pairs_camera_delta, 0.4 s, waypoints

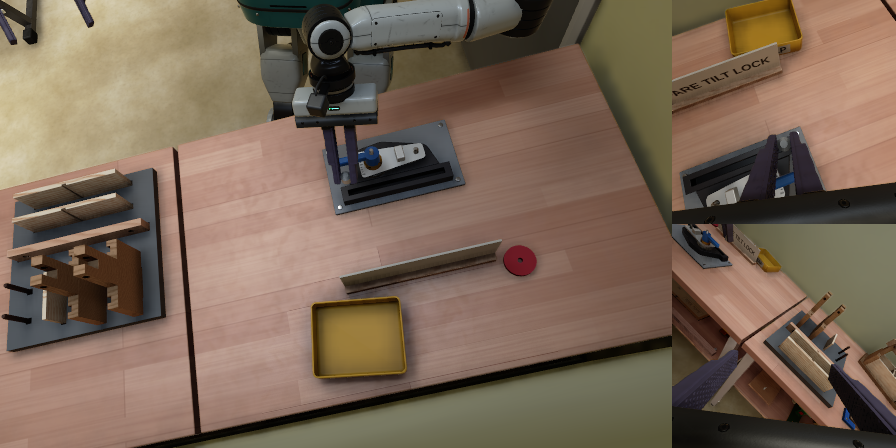R -542 -373 896, 39 90 20, -76 43 -49, 128. L 17 -88 842, 12 70 71, -99 2 15, 18. Base. Camera 867, -14 -33 -93

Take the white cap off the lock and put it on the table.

R: position x=+0 y=+0 z=+0 | L: position x=-42 y=+78 z=+31 rotation rx=-0.1 ry=+0.4 rz=+1.5 grip=-18 | base forward=+0 left=+0 turn_left=+0.0
